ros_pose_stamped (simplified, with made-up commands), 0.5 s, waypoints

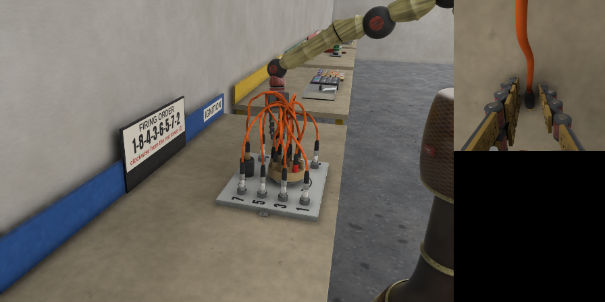R 674 -343 38, -4 13 -99, 96 29 0, 27. Base. Camera 925 1185 572, -2 -93 -37, -100 2 1
pose: {position: {x: 0.6738, y: -0.3432, z: 0.0377}, orientation: {x: -0.594, y: -0.802, z: -0.039, w: 0.053}}
gripper: {position: 0.0270}
base: {forward: 0.0000, left: 0.0000, turn_left: 0.000}

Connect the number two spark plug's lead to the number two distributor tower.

pose: {position: {x: 0.6734, y: -0.3437, z: 0.0382}, orientation: {x: -0.594, y: -0.802, z: -0.039, w: 0.052}}
gripper: {position: 0.0002}
base: {forward: -0.0004, left: -0.0003, turn_left: 0.000}
